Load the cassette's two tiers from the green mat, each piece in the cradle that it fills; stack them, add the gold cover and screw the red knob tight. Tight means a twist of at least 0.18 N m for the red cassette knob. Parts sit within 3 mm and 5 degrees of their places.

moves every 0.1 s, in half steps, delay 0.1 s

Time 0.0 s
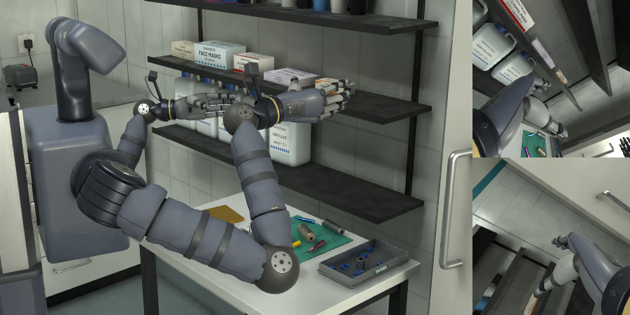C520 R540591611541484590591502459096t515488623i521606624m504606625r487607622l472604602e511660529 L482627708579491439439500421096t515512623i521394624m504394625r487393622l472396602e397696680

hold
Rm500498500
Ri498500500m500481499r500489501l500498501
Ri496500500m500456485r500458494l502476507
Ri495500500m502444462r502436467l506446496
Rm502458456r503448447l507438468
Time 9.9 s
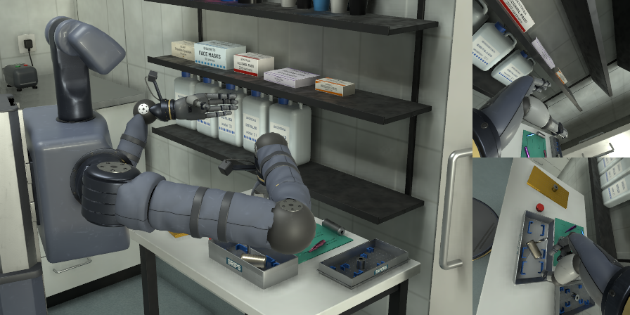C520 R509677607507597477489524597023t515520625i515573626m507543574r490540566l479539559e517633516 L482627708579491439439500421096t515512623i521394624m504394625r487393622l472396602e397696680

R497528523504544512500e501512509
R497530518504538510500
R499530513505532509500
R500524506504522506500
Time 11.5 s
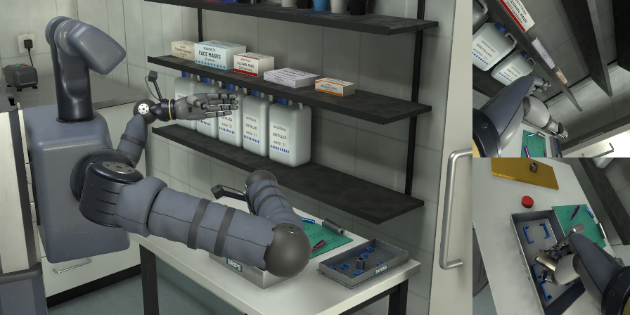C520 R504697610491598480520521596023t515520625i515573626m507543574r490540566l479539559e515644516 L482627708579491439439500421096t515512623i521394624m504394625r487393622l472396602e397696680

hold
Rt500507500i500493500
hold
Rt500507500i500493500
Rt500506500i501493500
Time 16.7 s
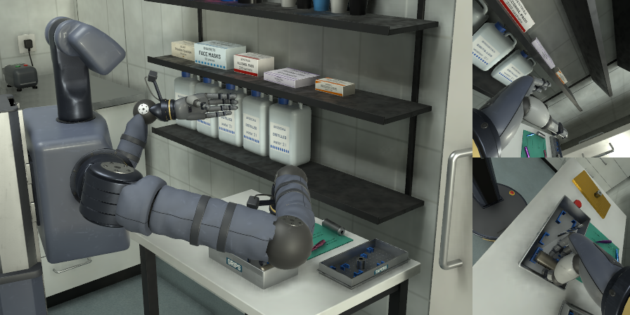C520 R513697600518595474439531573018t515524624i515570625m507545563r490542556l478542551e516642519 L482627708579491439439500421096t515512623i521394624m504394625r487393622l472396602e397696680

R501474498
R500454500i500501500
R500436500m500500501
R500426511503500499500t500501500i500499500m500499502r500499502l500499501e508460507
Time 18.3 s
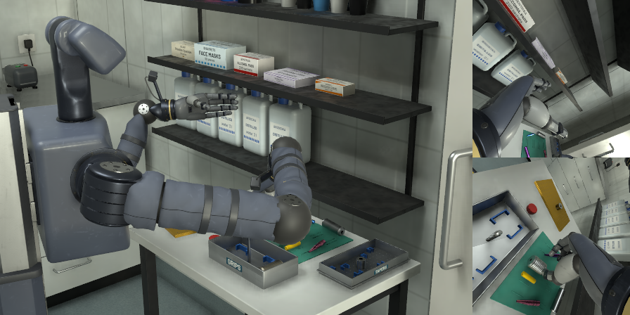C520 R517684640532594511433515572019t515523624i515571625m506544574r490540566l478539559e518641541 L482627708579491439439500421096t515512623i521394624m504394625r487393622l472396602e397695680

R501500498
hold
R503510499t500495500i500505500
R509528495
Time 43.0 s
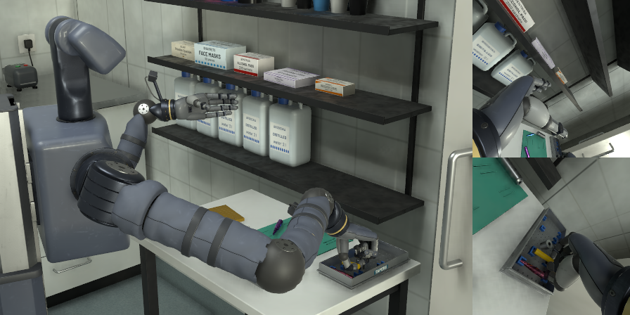C520 R564699597519597485577494564001t518534606i519556608m507545563r490543556l478542551e512649511 L482627708579491439439500421096t515512623i521394624m504394625r487393622l472396602e397695680

R504506502503502503500e502496501
R504508502
R502508501502500501500
R497510501
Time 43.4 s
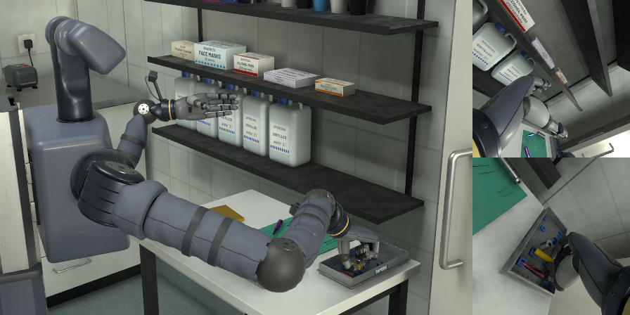C520 R564700597518598487578495563001t518534606i519556608m507545563r490543556l478542551e512649511 L482627708579491439439500421096t515512623i521394624m504394625r487393622l472396602e397695680

R497506501
hold
hold
hold
Rt500502499i500497498
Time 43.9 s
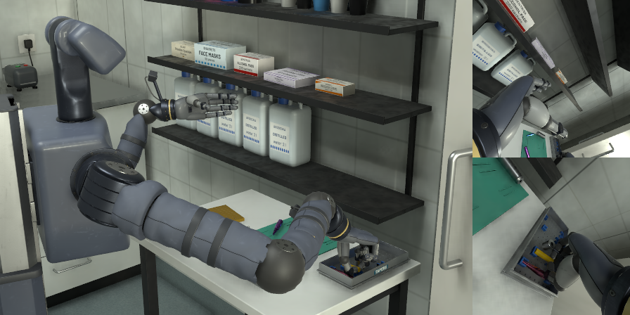C520 R564701597517598487577494563001t518534606i519556608m507545563r490543556l478542551e512650511 L482627708579491439439500421096t515512623i521394624m504394625r487393622l472396602e397695680

Rt500500501i500499500
Rt500498500i500501500
Rt500497501i500503500
Rt500497501
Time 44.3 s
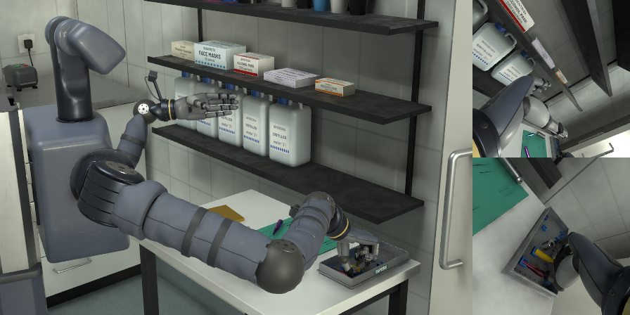C520 R564701597517598487577494563003t517533607i518557608m507545563r490543556l478542551e512649511 L482627708579491439439500421096t515512623i521394624m504394625r487393622l472396602e397695680

Rt500498500
Rt500498499i500502500
hold
R500490500t500501499i499501500
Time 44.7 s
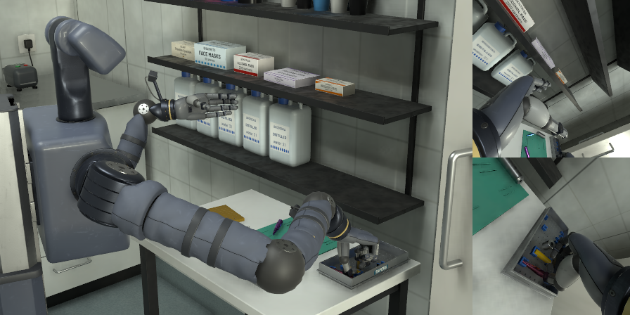C520 R564701597517598487577495563006t518530606i518559608m507545563r490543556l478542551e512650511 L482627708579491439439500421096t515512623i521394624m504394625r487393622l472396602e397695680

R499474502
R497462514500498500500t500502500i499501500m500500501
R491460533499496502500i500502500m500499505r500499502l500500503
R483466558499492502500i500501500m500499506r500498506l501498505
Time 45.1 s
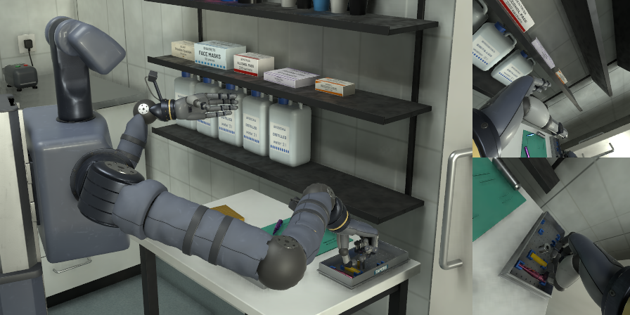C520 R564695599517598487577495564005t518532606i518560608m507545563r490543556l478542551e513648512 L482627708579491439439500421096t515512623i521394624m504394625r487393622l472396602e397695680

R476474581499488502500m500500506r500498504l501498506
R473482595497488501500m499500506r500498506l501499503e516490578
R470484600497488501500m499500505r500499505l500500502
R470488602499486502500m500499503l500500502
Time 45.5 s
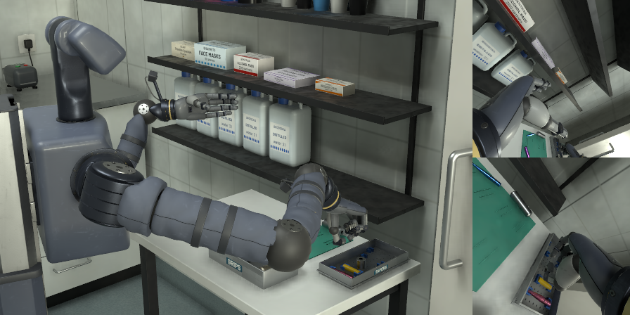C520 R559690617517598487572497570005t518532606i518561608m506544571r490540562l478540557e516646524 L482627708579491439439500421096t515512623i521394624m504394625r487393622l472396602e397696680

R470492602500486500500m500500502
R470492602500486500500r500500501
R470494602499486502500l501499501e491490591
R470496600499486502500e486488589
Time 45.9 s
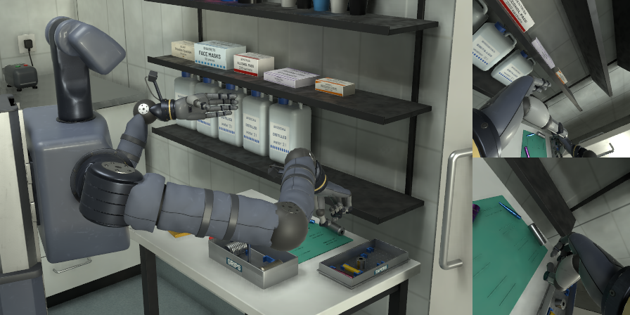C520 R552688642517598488563498578005t518532606i518561608m506543574r490540565l478540559e516645549 L482627708579491439439500421096t515512623i521394624m504394625r487393622l472396602e397696680

R471500598498488499500e478490591
R473500593500488500500e474492586
R475502583500488500500e470494579
R479508569500490500500e472490564
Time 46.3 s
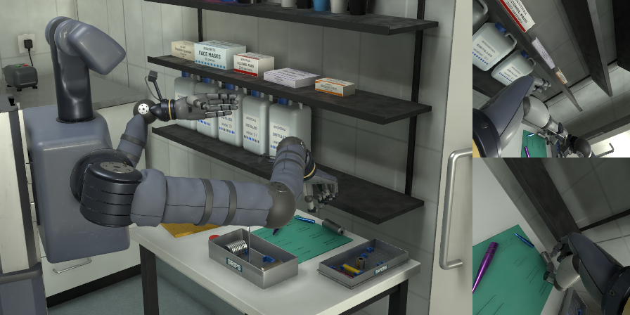C520 R546688660517598489556500583005t518532606i518561608m506543574r490540566l479539559e512643564 L482627709579491439439500421096t515512623i521394624m504394625r487393622l472396602e397696680

R482512555500492500500e476486553
R489512537e484486534
hold
hold
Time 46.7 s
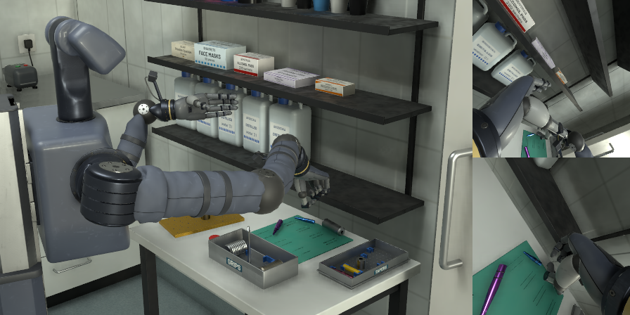C520 R543691671517598489552500585005t518532606i518561608m506543574r490540566l479539559e507640576 L482627709579491439439500421096t515512623i521394624m504394625r487393622l472396602e397696680

R501498498
hold
R499510502t500497501i500503500
R497530501500498500500
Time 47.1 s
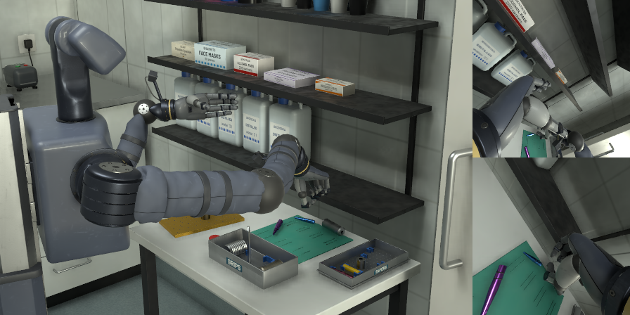C520 R543691671518598489553500585005t518532606i518562608m506543574r490540566l479539559e507640576 L482627708579491439439500421096t515512623i521394624m504394625r487393622l472396602e397696680

R496544500
R498548499t500499500
R498542499
R497534501
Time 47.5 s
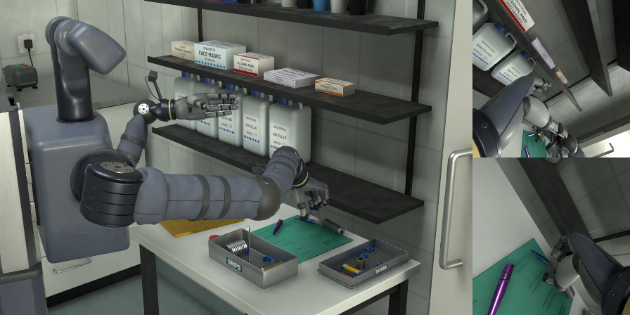C520 R543701671518598489552500586009t517530607i518564608m506543574r490540566l479539559e505645577 L482627708579491439439500421096t515512623i521394624m504394625r487393622l472396602e397696680

R499520502
hold
R501502498i499501500
hold
hold
